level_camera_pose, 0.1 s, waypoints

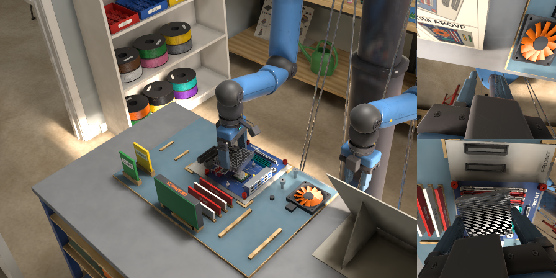R -11 995 1153, 0 100 0, 54 0 84, 92. L 326 1004 1010, 0 100 1, -71 0 70, 38. Base. Camera 1088, -6 63 78, 100 9 0
R497749538500600500554500584092 L581751502500600501429500570038 B500500500

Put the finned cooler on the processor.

R502750530500600500570500571080 L581751503501600501430500571038
